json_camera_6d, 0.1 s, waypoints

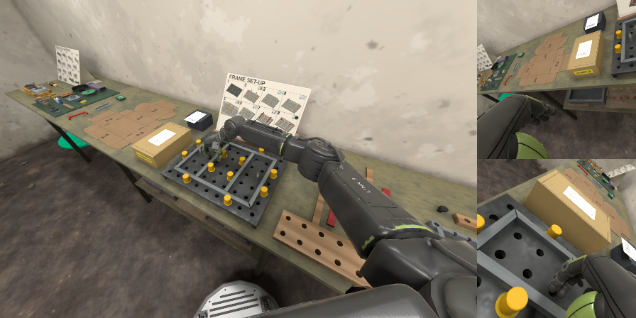R -113 -8 727, -2 70 72, -87 -36 33, 35, tips 15 22 125, 24 72 125, 6 72 125, -10 40 64, -22 39 57. L -472 65 234, 0 71 71, 18 70 -70, 96, tips 15 12 123, 21 -106 124, 4 -106 125, -13 -107 122, -28 -104 102. Base. Head -10 45. Camera 1391, 0 -71 -71
{"right": {"position": [-0.113, -0.008, 0.727], "rotation": [-0.489, 0.618, -0.616, -0.872, -0.364, 0.328], "gripper": 0.035, "thumb": [0.015, 0.022, 0.125], "index": [0.024, 0.072, 0.125], "middle": [0.006, 0.072, 0.125], "ring": [-0.010, 0.040, 0.064], "little": [-0.022, 0.039, 0.057]}, "left": {"position": [-0.472, 0.065, 0.234], "rotation": [0.984, -0.123, 0.126, 0.176, 0.696, -0.696], "gripper": 0.096, "thumb": [0.015, 0.012, 0.123], "index": [0.021, -0.106, 0.124], "middle": [0.004, -0.106, 0.125], "ring": [-0.013, -0.107, 0.122], "little": [-0.028, -0.104, 0.102]}, "base": [0.000, 0.000, 0.000], "head": [-0.176, 0.784]}

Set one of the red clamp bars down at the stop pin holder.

{"right": {"position": [-0.110, -0.029, 0.705], "rotation": [-0.489, 0.618, -0.615, -0.872, -0.364, 0.327], "gripper": 0.035, "thumb": [0.015, 0.020, 0.125], "index": [0.024, 0.072, 0.125], "middle": [0.006, 0.072, 0.125], "ring": [-0.010, 0.040, 0.066], "little": [-0.022, 0.039, 0.059]}, "left": {"position": [-0.472, 0.065, 0.234], "rotation": [0.984, -0.124, 0.126, 0.177, 0.695, -0.697], "gripper": 0.096, "thumb": [0.015, 0.012, 0.123], "index": [0.021, -0.106, 0.124], "middle": [0.004, -0.106, 0.125], "ring": [-0.013, -0.107, 0.122], "little": [-0.028, -0.104, 0.102]}, "base": [0.001, 0.000, 0.000], "head": [-0.175, 0.784]}
